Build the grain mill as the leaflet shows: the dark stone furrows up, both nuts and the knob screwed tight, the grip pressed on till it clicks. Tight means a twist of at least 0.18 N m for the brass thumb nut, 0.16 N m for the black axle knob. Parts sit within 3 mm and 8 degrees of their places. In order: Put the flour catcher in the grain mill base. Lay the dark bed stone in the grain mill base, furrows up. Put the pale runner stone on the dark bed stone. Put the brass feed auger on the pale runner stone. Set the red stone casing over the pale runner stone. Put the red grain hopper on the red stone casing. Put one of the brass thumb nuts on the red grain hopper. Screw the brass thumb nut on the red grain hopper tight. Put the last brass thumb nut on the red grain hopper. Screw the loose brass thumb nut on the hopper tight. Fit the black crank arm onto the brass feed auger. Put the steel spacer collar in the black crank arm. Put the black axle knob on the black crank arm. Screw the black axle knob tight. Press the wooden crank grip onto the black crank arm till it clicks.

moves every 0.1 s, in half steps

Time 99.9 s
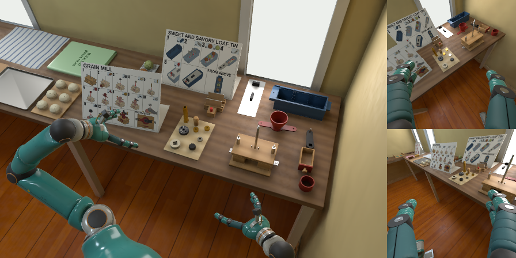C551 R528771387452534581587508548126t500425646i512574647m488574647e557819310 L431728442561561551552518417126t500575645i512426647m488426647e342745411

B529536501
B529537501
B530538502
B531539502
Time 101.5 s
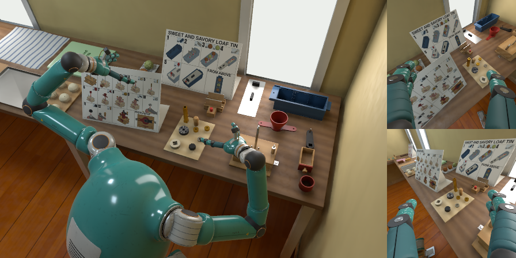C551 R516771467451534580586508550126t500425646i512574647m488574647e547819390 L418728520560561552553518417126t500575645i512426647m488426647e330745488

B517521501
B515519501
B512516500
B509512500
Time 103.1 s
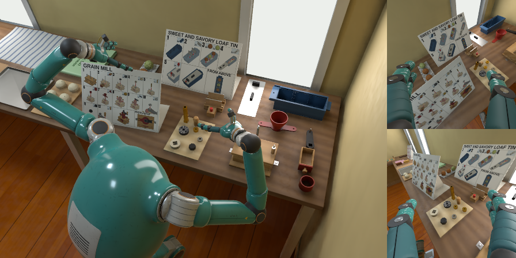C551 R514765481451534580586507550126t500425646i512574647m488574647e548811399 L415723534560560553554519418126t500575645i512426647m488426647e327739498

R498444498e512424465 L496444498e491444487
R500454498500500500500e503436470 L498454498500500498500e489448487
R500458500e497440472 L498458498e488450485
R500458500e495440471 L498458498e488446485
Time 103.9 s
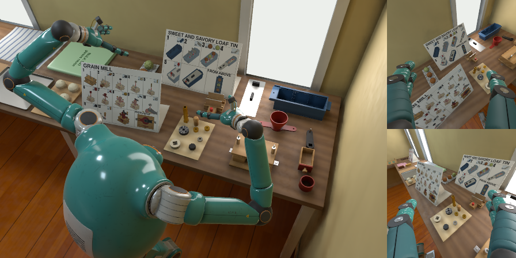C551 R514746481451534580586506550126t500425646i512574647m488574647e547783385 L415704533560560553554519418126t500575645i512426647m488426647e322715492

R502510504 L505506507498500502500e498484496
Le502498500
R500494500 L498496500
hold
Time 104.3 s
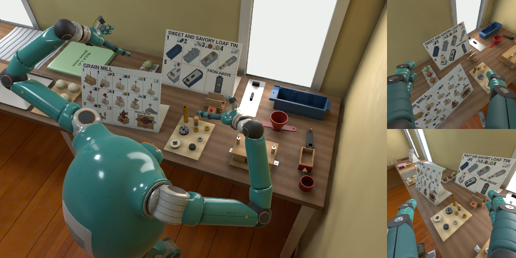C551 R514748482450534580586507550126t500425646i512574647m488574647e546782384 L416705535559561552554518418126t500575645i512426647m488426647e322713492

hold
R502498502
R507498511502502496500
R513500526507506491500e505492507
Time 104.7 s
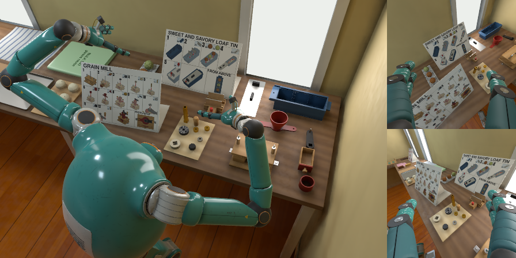C551 R515748483451534580586506550126t500425646i512574647m488574647e547782384 L416705534560561552554518418126t500575645i512426647m488426647e322713492

R520500538512508483500e507486509
R527502551514508477500e507482515
R536500562517510470500e506476519
R545504571520512462500e508474521
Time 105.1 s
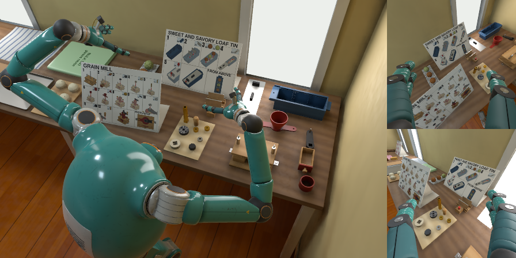C551 R520748492460533585589490545126t500425646i512574647m488574647e548778387 L416705534560561553554519418126t500575645i512426647m488426647e322713492

R550504576521514452500e508472523
R558506580524514442500e509468525
R564502583525514430500e509462525
R568502581524512420500e507460527
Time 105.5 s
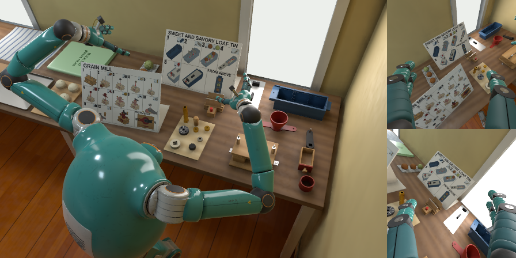C551 R534750511484529594577444530126t500425646i512574647m488574647e550771393 L416705534559561552554518418126t500575645i512426647m488426647e322713492

R569494575523510410500e505454527
R569494570522508400500e505452525
R566490563522504390500e505450525
R558486556517500379500e503450524
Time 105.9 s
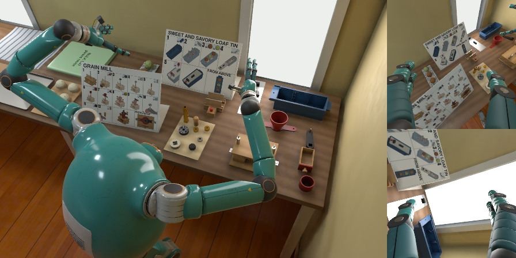C551 R549748527506516599519403515126t500425646i512574647m488574647e551761398 L416705534559561552554518418126t500575645i512426647m488426647e322713492

R547484547511498372500e502448524
R538486538508492368500e500446520
R533492530502488363500e498446518
R528502519496484363500
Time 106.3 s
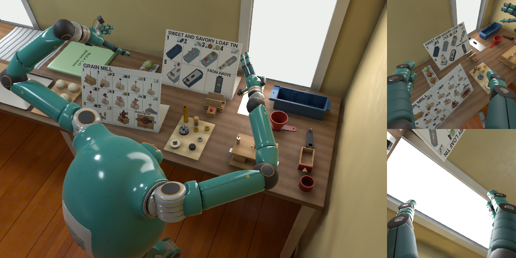C551 R558744536509502600428431508126t500425646i512574647m488574647e551749403 L416705534560561553554518418126t500575645i512426647m488426647e322713492

R525514509490480364500
R528524497485476370500
R535534488479474373500
R545542476472474379500
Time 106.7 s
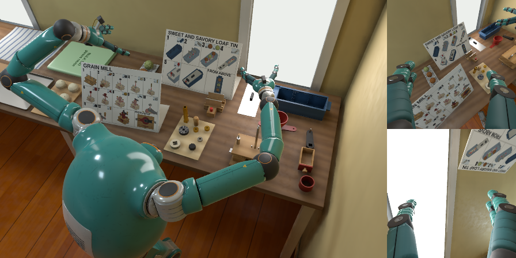C551 R564750536496510599403524494126t500425646i512574647m488574647e550738405 L416705534560561553554518418126t500575645i512426647m488426647e322713492

R556546464467474388500
R565544452464474398500
R574540443461474408500
R577532438460476419500
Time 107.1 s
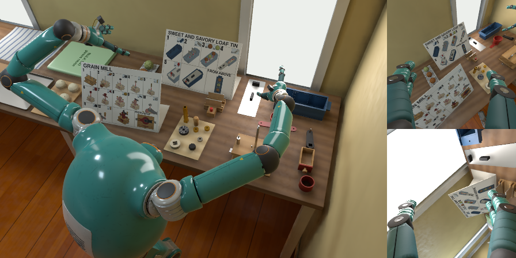C551 R578760526497540592451579464126t500425646i512574647m488574647e549728405 L416705534560561553554518418126t500575645i512426647m488426647e322713492

R577524434461480432500
R573516435464484442500e490464497
R565510440469488453500
R552504449474490463500
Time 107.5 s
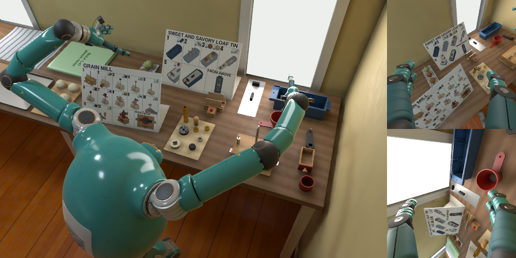C551 R594764511509562578495579439126t500425646i512574647m488574647e547722404 L416705534560561552554518418126t500575645i512426647m488426647e322713492

R541502458479492474500
R527500473486496482500
R513500487491498491500
R504500496
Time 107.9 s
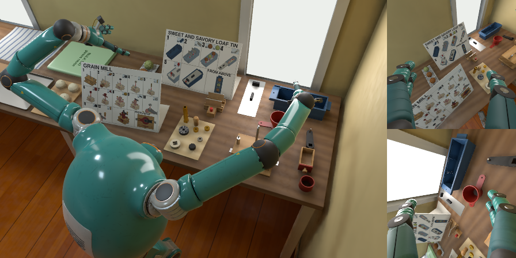C551 R601765505516569571508571430126t500425646i512574647m488574647e547720404 L416705534560561553554518418126t500575645i512426647m488426647e322713492

hold
hold
hold
R509524475490482483500t500507500i500493500m500493500
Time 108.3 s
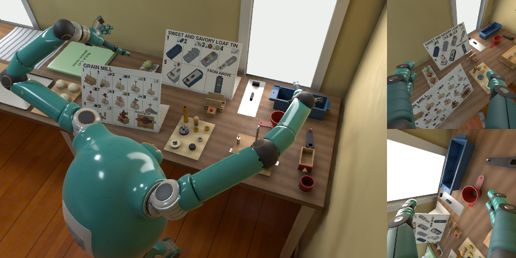C551 R601765505516569571508570429126t500425646i512574647m488574647e547720404 L416705534560561552554518418126t500575645i512426647m488426647e322713492

R521550448479464466500t500512500i500488500m500488500
R529562433476456461500t500511500i500489500m500489500
R530562429476452461500t500509499i500490499m500490499
R528564426474452463500t500507500i500489500m500489500
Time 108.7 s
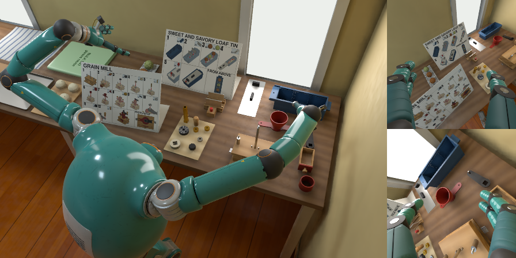C551 R606777491515576563547550428105t500438646i512560647m488560647e550724398 L416705534560561552554518418126t500575645i512426647m488426647e322713492

R528564426475454465500t500506500i500489500m500489500
R524566428477454469500t500506500i500488500m500488500e509520471
R520572428479456472500t500507500i500496500m500496500
R515578437478458476500t500507500i500496500m500496500
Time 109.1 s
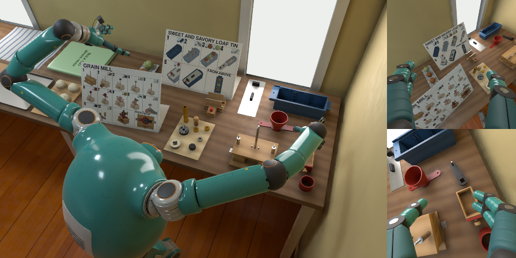C551 R612794473515584552582519446083t500447646i512548647m488548647e553729391 L416705534560561552554518418126t500575645i512426647m488426647e322713492

R512586445480462478500t500508500
R509592455482462480500t500502500i500494500m500494500
R506588462486466482500i500498500m500498500
R502556480491480489500t500501500i500498500m500498500
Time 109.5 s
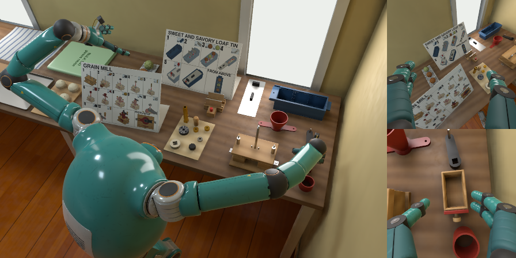C551 R614813464514588545594501467076t500451646i512544647m488544647e554738388 L416705534560561552554518418126t500575645i512426647m488426647e322713492

R501518494t500512499i500492499m500492499
R500500500t500503500i500501500m500501500
hold
Rt500496500
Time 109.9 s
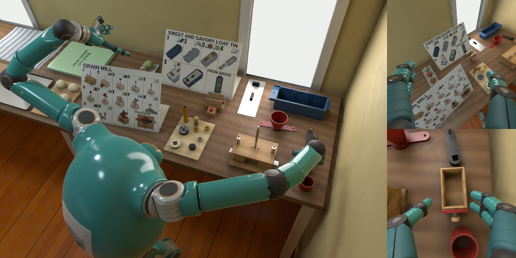C551 R614814464515588545595500468071t500455646i512544647m488544647e554739388 L416705534560561553554518418126t500575645i512426647m488426647e322713492

R500504500
R504524502500498500500
R506546503
R504550500
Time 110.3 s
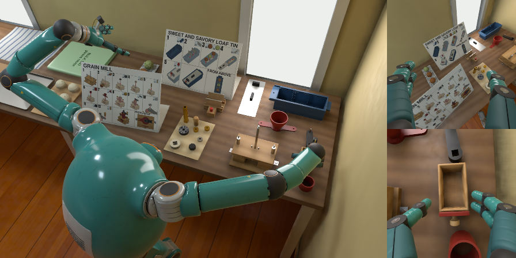C551 R614821464514588545595501469073t500454646i512544647m488545647e554743390 L416705534560561552554518418126t500575645i512426647m488426647e322713492

R502540500t500504500i500496500m500496500
R502524500t500505500i500495500m500495500
R500512500t500505500
R500504500t500505500i500495500m500495500
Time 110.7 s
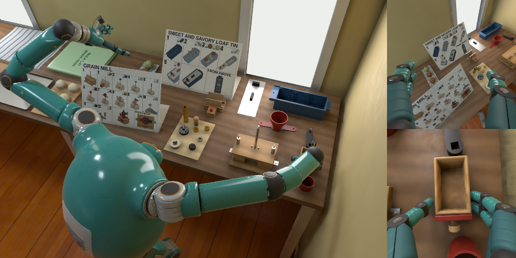C551 R614825464514588545595500469065t500458646i512541647m488541647e554748391 L416705534560561552554518418126t500575645i512426647m488426647e322713492

Rt500505500i500495500m500495500
Rt500505500i500495500m500495500
Rt500505500i500495500m500495500
Rt500505500i500495500m500495500
Rt500503499i500498499m500498499
Rt500508499i500494499m500494499
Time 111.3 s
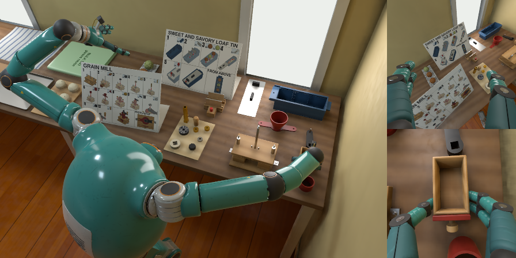C551 R614825464514588545595500469055t500463646i512536647m488535647e554748391 L416705534560561552554518418126t500575645i512426647m488426647e322713492

R500498500t500513497i500490498m500491498
R500486500t500514497m500490498
R500470500t500514497i500489498m500489498
R500454500
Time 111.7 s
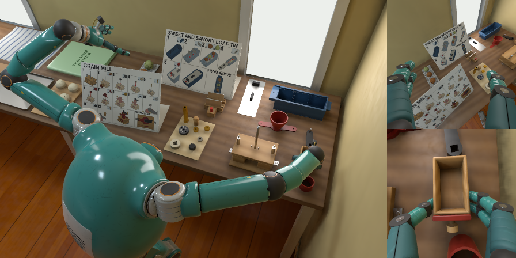C551 R615822464515588545595500469053t500465645i512535647m488535646e554746390 L416705534560561552554518418126t500575645i512426647m488426647e322713492

R500450500e501464494
R500466500
hold
hold
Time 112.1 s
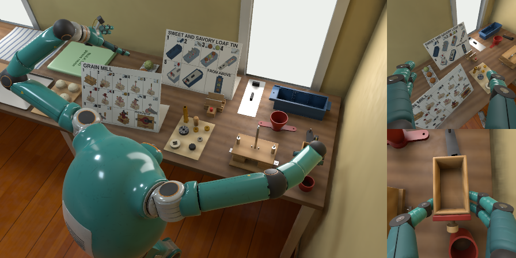C551 R614816464514588545595500469053t500465645i512535646m488535646e554741389 L416705534560561552554518418126t500575645i512426647m488426647e322713492

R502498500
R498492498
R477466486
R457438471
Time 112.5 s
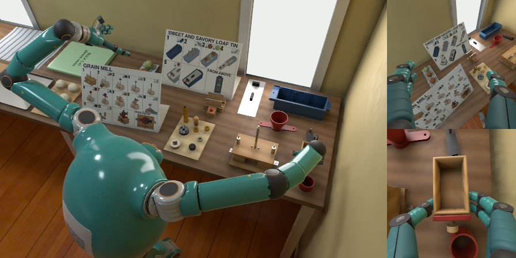C551 R613813463514588545595500469053t500465645i512535646m488535646e554737386 L416705535560561552554518418126t500575645i512426647m488426647e322713492

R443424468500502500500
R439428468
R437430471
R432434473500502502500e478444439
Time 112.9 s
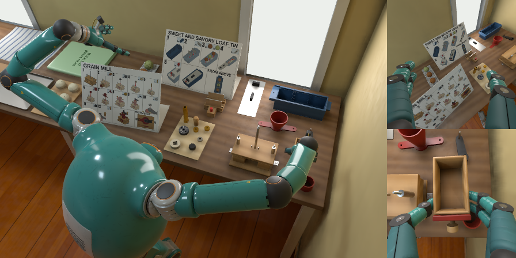C551 R601798457515588545595500468053t500465645i512535646m488535646e552722371 L416705534560561553554518418126t500575645i512426647m488426647e322713492

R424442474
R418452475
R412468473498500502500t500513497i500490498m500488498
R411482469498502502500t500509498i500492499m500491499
